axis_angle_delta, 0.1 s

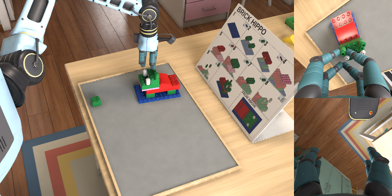R 412 -322 347, 0 0 -100, 0 100 0, 112, tips 19 -66 131, 19 66 131, -19 66 131, -19 -66 131. L 266 627 127, 0 2 -100, 18 -98 -3, 10, tips 19 13 130, 19 -13 131, -19 -6 130, -19 5 130. Base. Camera 584 -305 913, -23 68 -70, 94 33 0

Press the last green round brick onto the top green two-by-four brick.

right position: 0.0 0.0 0.0
left position: 0.0 0.1 -0.3; gripper: 0.0; thumb: 0.0 -1.2 -0.5; index: 0.0 1.9 -0.9; middle: 0.0 1.7 -0.9; ring: 0.0 -1.8 -1.0
base: 0.0 0.0 0.0
